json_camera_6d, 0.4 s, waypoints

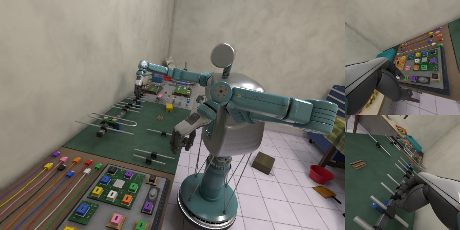R -255 -153 1324, -15 89 43, -18 41 -89, 11, tips 15 35 123, 24 61 125, 6 60 125. L 30 115 600, -14 89 44, 83 -14 54, 21, tips 15 -22 124, 15 -72 125, 7 -43 74. Base. Camera 1376, 14 -89 -44
{"right": {"position": [-0.255, -0.153, 1.324], "rotation": [0.972, 0.213, -0.103, -0.184, 0.407, -0.895], "gripper": 0.011, "thumb": [0.015, 0.035, 0.123], "index": [0.024, 0.061, 0.125], "middle": [0.006, 0.060, 0.125]}, "left": {"position": [0.030, 0.115, 0.600], "rotation": [-0.542, -0.434, 0.719, 0.829, -0.138, 0.542], "gripper": 0.021, "thumb": [0.015, -0.022, 0.124], "index": [0.015, -0.072, 0.125], "middle": [0.007, -0.043, 0.074]}, "base": [0.000, 0.000, 0.000]}

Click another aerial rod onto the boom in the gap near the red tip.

{"right": {"position": [-0.258, -0.134, 1.336], "rotation": [0.972, 0.208, -0.110, -0.188, 0.410, -0.892], "gripper": 0.000, "thumb": [0.017, 0.053, 0.117], "index": [0.022, 0.051, 0.122], "middle": [0.006, 0.051, 0.121]}, "left": {"position": [0.030, 0.116, 0.600], "rotation": [-0.543, -0.438, 0.717, 0.828, -0.139, 0.543], "gripper": 0.021, "thumb": [0.015, -0.021, 0.124], "index": [0.015, -0.072, 0.126], "middle": [0.007, -0.043, 0.073]}, "base": [0.000, 0.000, 0.001]}
